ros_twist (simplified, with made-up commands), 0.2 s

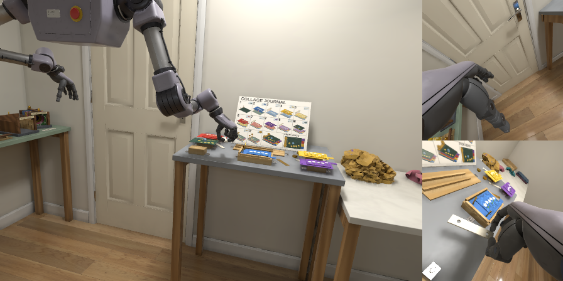R 335 -489 86, 1 3 -100, 18 -98 -3, 5, tips 15 31 109, 22 58 110, 5 45 63, -12 43 55, -28 40 51. L 291 342 216, 0 0 -100, -100 0 0, 96, tips 15 12 123, 26 -105 124, 5 -106 125, -16 -106 122, -40 -102 103. Base. Camera -895 -725 400, 94 24 -24, 26 -96 7

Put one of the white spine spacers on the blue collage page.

right_twist: {linear: {x: 0.058, y: -0.211, z: 0.023}, angular: {x: 0.03, y: -0.01, z: -0.93}}
right_gripper: {position: 0.000}
right_thumb: {thumb_x: 0.000, thumb_y: 0.000, thumb_z: 0.000}
right_index: {index_x: 0.000, index_y: 0.000, index_z: 0.000}
right_middle: {middle_x: 0.000, middle_y: 0.000, middle_z: 0.000}
right_ring: {ring_x: 0.000, ring_y: 0.000, ring_z: 0.000}
right_little: {little_x: 0.000, little_y: 0.000, little_z: 0.000}
left_twist: {linear: {x: 0.000, y: 0.000, z: 0.000}, angular: {x: 0.00, y: 0.00, z: 0.00}}
left_gripper: {position: 0.096}
left_thumb: {thumb_x: 0.000, thumb_y: 0.000, thumb_z: 0.000}
left_index: {index_x: 0.000, index_y: 0.000, index_z: 0.000}
left_middle: {middle_x: 0.000, middle_y: 0.000, middle_z: 0.000}
left_ring: {ring_x: 0.000, ring_y: 0.000, ring_z: 0.000}
left_little: {little_x: 0.000, little_y: 0.000, little_z: 0.000}
cmd_vel: {linear: {x: 0.000, y: 0.000}, angular: {z: 0.00}}
